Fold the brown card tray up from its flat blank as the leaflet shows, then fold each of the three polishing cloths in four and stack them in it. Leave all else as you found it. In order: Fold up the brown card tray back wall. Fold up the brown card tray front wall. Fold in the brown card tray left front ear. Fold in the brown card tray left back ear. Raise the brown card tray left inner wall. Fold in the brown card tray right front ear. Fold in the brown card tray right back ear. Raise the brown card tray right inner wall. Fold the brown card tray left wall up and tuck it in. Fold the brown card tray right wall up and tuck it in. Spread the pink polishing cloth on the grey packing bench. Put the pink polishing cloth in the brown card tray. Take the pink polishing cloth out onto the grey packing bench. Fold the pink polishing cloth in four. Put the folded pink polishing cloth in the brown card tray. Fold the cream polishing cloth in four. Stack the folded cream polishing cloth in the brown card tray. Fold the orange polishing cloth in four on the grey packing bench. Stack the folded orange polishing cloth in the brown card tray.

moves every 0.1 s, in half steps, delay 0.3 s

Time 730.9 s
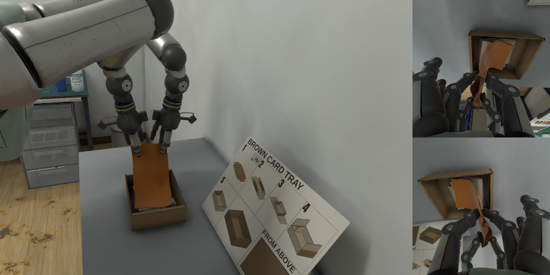C527 R452624458518598506470500595000t500491646i523577645m500507648r477578645e472514401 L472624464481598494530500405000t500509646i523422645m500492649r477422645e432511501

R498528499504500499500e510536501 L500526500504500501500
R503522490506500502500e524534488 L501520490506500502500
R505514481508500502500e531526479 L503512480508500502500
R506510479508500502500e529514477 L506508477508500502500
R504508478508500502500e524512480 L504508478508500502500
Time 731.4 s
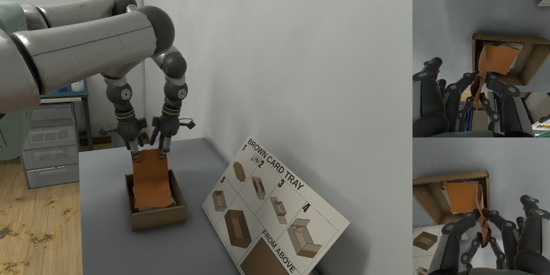C527 R451631460518598508470498595000t500491646i523577645m500507648r477578645e475523401 L472631466481598496531502405000t500509646i523422645m500492649r477422645e434517502

R504510478508500502500e525510478 L504508478508500502500
R504512476508500502500 L507508475508500502500
R507512475507500504500 L509510474510500503500
R509510474509500505500 L508510471510500503500
R507510475510500503500 L508510471510500503500
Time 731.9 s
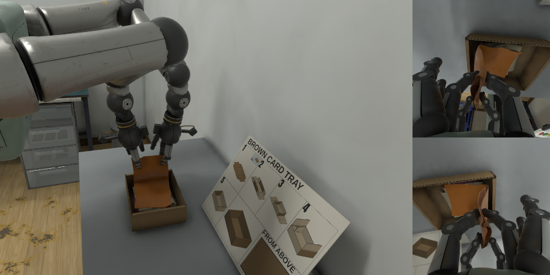C527 R453635454516598515470491595000t500491646i523577645m500507648r477578645e482526395 L473634460479598503531509405000t500509646i523422645m500492649r477422645e440519495

R507512475510500503500 L508510471510500503500
R505516474510500503500 L506514472510500503500
R506518472510500503500 L505518474508500502500
R507520475509500505500 L507518473508500502500
R507522475507500504500 L507518473510500503500
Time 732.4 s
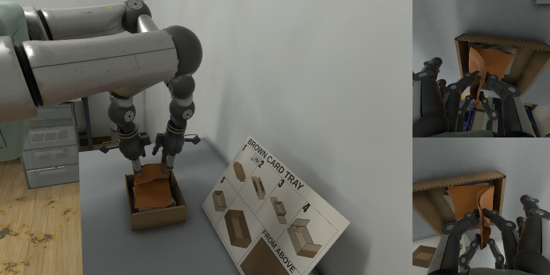C527 R456639447513596524470481594000t500491646i523577645m500507648r477578645e489529387 L476638453476596512530519407000t500509646i523422645m500492649r477422645e448522484

R505522474508500502500 L507520473510500503500
R504520476510500503500e521514470 L506520472508500502500
R506520479510500503500 L504520476508500502500
R505522483508500502500 L503520480508500502500
R502524486506498502500 L504522485506500502500
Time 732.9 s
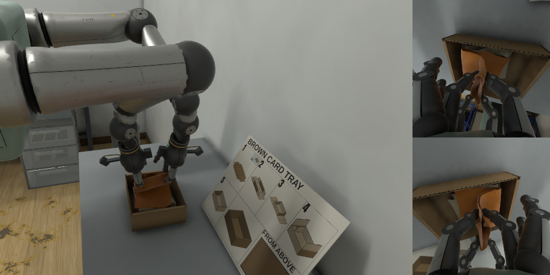C527 R458645441510594531471473592000t500491646i523577645m500507648r477578645e495533378 L478643446474594519530527408000t500509646i523422645m500492649r477422645e454528472

R504522487506500502500 L504522487506500500500
R504522487506500502500 L504522485506500500500
R502522486506500502500 L502520484506502502500
R501512490 L501512490
hold
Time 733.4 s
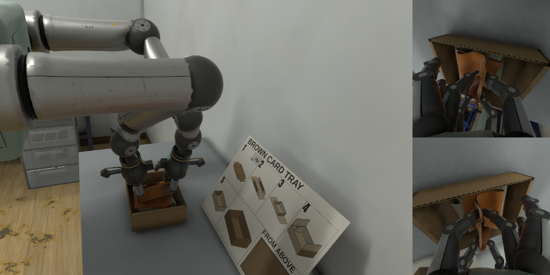C527 R459651438509593536471468590000t500491646i523577645m500507648r477578645e498539371 L479649442472593525530533410000t500509646i523422645m500492649r477422645e457534462

hold
hold
R498500501
hold
hold
